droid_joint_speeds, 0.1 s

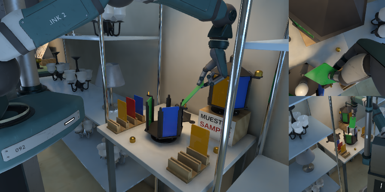R joints -47 51 54 79 48, 448 473 248, -64 -4 -77, 77 -4 -64, 0, tips 15 40 124, 16 53 126, 6 45 63. Torso joints 651. Base. Camera 502 -223 427, -36 88 -32, 93 38 0

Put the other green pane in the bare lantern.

[0.01, 0.03, 0.07, -0.10, -0.01, 1.00, 0.000, 0.000, 0.000, 0.000, 0.000, 0.000, 0.000, 0.000, 0.000, -0.001, 0.000, 0.000, 0.00]
